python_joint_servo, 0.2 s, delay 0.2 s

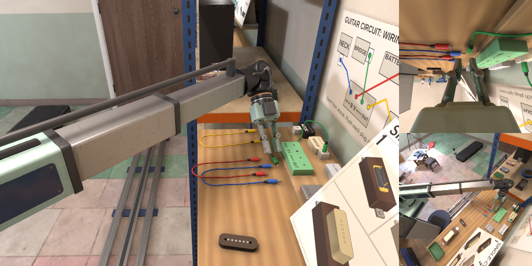R joints 65 89 216 230 -37 -111 -63, 281 -799 47, -67 9 -74, -14 -99 1, 17. Torso joints 642. Base. Camera -258 -369 510, 79 -30 -53, -36 -93 -1
arm.servo_j([1.134, 1.552, 0.216, 0.230, -0.649, -1.932, -1.103])
arm.gripper.move(0.017)
torso.move(0.642)
base.move(0.000, 0.000, 0.000)

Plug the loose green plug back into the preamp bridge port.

arm.servo_j([1.131, 1.544, 0.215, 0.229, -0.658, -1.903, -1.053])
